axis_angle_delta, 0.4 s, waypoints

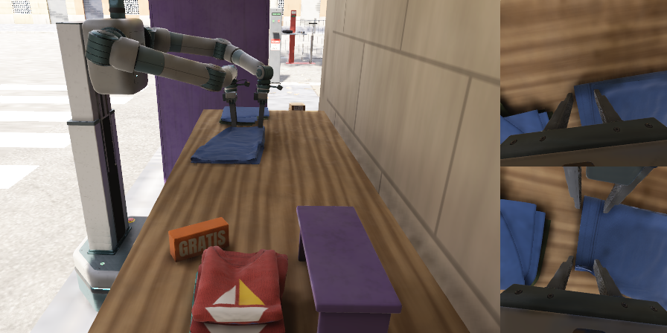R 515 241 38, 10 -9 -99, 1 -100 9, 50. L 649 242 38, -6 -9 -99, 1 -100 9, 52. Base. Camera 683 -1667 593, -4 92 -38, 100 5 1

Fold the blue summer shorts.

right position: 0.3 0.0 -2.1; rotation: -0.11 -0.97 -0.19 1.2
left position: 0.1 0.0 -2.1; rotation: -0.44 0.57 -0.69 0.9
base: -0.1 0.0 0.0
